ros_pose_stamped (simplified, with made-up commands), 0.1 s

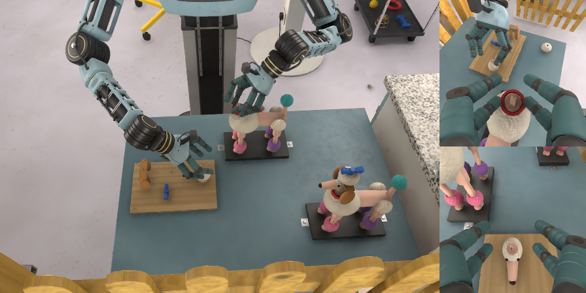R 520 -30 107, -1 70 -72, 100 1 0, 59, tips 19 -37 131, 19 37 131, -19 37 131, -19 -38 131. L 400 67 217, 25 -65 -72, -93 -36 0, 28, tips 19 22 131, 19 -22 131, -19 -24 131, -19 24 131. Base. Camera 1073 -6 981, -57 2 -82, 4 100 0
right_pose: {position: {x: 0.5203, y: -0.0297, z: 0.1072}, orientation: {x: -0.650, y: -0.660, z: -0.265, w: 0.268}}
right_gripper: {position: 0.0587}
right_thumb: {thumb_x: 0.0186, thumb_y: -0.0374, thumb_z: 0.1307}
right_index: {index_x: 0.0186, index_y: 0.0375, index_z: 0.1308}
right_middle: {middle_x: -0.0186, middle_y: 0.0373, middle_z: 0.1305}
right_ring: {ring_x: -0.0186, ring_y: -0.0376, ring_z: 0.1305}
left_pose: {position: {x: 0.4004, y: 0.0667, z: 0.2165}, orientation: {x: 0.765, y: -0.522, z: 0.311, w: 0.214}}
left_gripper: {position: 0.0281}
left_thumb: {thumb_x: 0.0186, thumb_y: 0.0221, thumb_z: 0.1312}
left_index: {index_x: 0.0186, index_y: -0.0222, index_z: 0.1312}
left_middle: {middle_x: -0.0186, middle_y: -0.0239, middle_z: 0.1313}
left_ring: {ring_x: -0.0186, ring_y: 0.0240, ring_z: 0.1313}
base: {forward: 0.0000, left: 0.0000, turn_left: 0.000}

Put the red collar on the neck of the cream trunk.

right_gripper: {position: 0.0593}
right_thumb: {thumb_x: 0.0186, thumb_y: -0.0376, thumb_z: 0.1307}
right_index: {index_x: 0.0186, index_y: 0.0377, index_z: 0.1308}
right_middle: {middle_x: -0.0186, middle_y: 0.0376, middle_z: 0.1306}
right_ring: {ring_x: -0.0186, ring_y: -0.0380, ring_z: 0.1305}
left_pose: {position: {x: 0.3993, y: 0.0662, z: 0.2110}, orientation: {x: 0.765, y: -0.522, z: 0.310, w: 0.214}}
left_gripper: {position: 0.0415}
left_thumb: {thumb_x: 0.0186, thumb_y: 0.0316, thumb_z: 0.1312}
left_index: {index_x: 0.0186, index_y: -0.0317, index_z: 0.1312}
left_middle: {middle_x: -0.0186, middle_y: -0.0128, middle_z: 0.1263}
left_ring: {ring_x: -0.0186, ring_y: 0.0130, ring_z: 0.1263}
base: {forward: -0.0001, left: -0.0001, turn_left: 0.000}
